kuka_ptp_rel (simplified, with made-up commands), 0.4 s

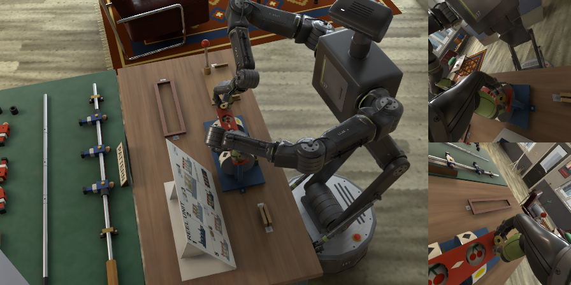R joints 110 33 -112 116 77 -102 140, 448 -189 1025, 0 -1 -100, 49 -87 0, 19, tips 14 29 124, 24 63 125, 6 63 125, -10 43 56, -22 42 51. L joints 94 16 -96 59 131 -99 -107, 484 63 1028, 0 -2 -100, 88 47 -1, 19, tips 15 -30 124, 24 -64 126, 5 -63 126, -10 -42 56, -22 -41 51. Torso joints 456. Base. Camera 884 1036 2392, -19 -60 -77, -94 35 -4

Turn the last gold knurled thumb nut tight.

R: PTP_REL {A1 2.52, A2 -7.33, A3 -5.29, A4 -12.47, A5 17.35, A6 -1.85, A7 18.71}
R: GRIP(4.0)
L: PTP_REL {A1 0.50, A2 -8.04, A3 -1.69, A4 -6.92, A5 -6.45, A6 -12.26, A7 -23.16}
L: GRIP(3.7)
